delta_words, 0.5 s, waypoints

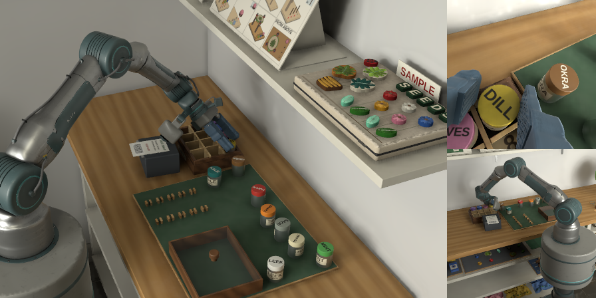R 27 1129 1711, 66 71 -26, -35 -1 -94, 45. Base. Camera 1201, 0 56 83, 100 -1 0

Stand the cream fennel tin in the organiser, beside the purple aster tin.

R right 3 up 35 near 9 tipaway 0 B501500500
